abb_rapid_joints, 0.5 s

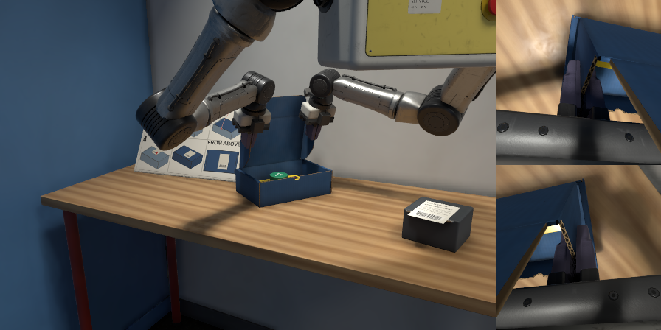R joints 38 5 -49 83 20 -86 32, 571 14 174, 36 11 -93, 29 -96 0, 2. L joints 29 36 -46 109 26 -92 65, 503 226 174, 36 12 -92, 31 -95 0, 2. Torso joints 500. Camera -689 383 437, 96 -12 -27, -14 -99 -2
T_ROB_R: MoveAbsJ [38.4,4.7,-49.4,82.8,20.4,-86.1,32.0], vmax, fine, tool0;
T_ROB_R: g_MoveTo 2.3;
T_ROB_L: MoveAbsJ [29.0,36.1,-46.4,108.9,25.5,-91.9,65.3], vmax, fine, tool0;
T_ROB_L: g_MoveTo 2.3;
Set_torso [500.0];

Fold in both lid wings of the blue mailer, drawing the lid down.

T_ROB_R: MoveAbsJ [25.5,10.5,-52.3,93.4,-0.8,-65.0,44.1], vmax, fine, tool0;
T_ROB_R: g_MoveTo 0.0;
T_ROB_L: MoveAbsJ [19.4,35.9,-53.9,113.4,-6.7,-83.4,81.0], vmax, fine, tool0;
T_ROB_L: g_MoveTo 0.4;
Set_torso [501.3];
